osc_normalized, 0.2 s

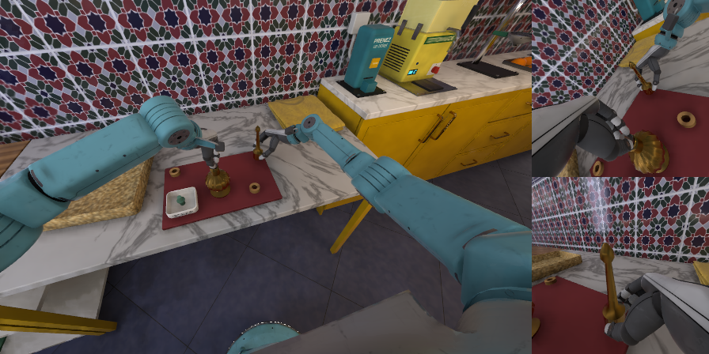R 678 -160 855, -11 69 -72, 98 17 2, 29, tips 15 24 124, 22 68 125, 4 68 125. L 580 5 946, 0 0 -100, -94 34 0, 7, tips 16 -35 124, 22 -57 125, 4 -57 126. Base. Camera 156 -23 1328, 63 -20 -75, -30 -95 0

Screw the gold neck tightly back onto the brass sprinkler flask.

[0.000, 0.000, 0.000, 0.000, 0.000, 0.000, 0.70, 0.000, 0.000, 0.000, 0.000, 0.000, 0.000, 0.000, 0.000, 0.000, 0.000, 0.001, 0.011, 0.000, 0.000, 0.000, 0.71, -0.001, 0.021, 0.001, 0.001, -0.020, 0.001, 0.000, -0.026, 0.000, 0.000, 0.000, 0.000]
